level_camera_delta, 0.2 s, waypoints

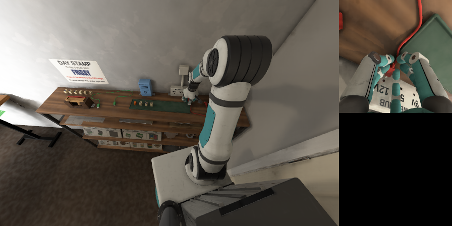R 149 660 580, 1 98 18, -93 -5 37, 23, tips 0 -19 146, 17 -6 146, 11 15 147, -11 18 148, -19 -8 148. Base. Camera 683, 0 82 57, 100 0 0

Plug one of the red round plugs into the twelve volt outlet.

R499502501500500500497t500500500i501500501m500500500r498490497l503508497 B500500500
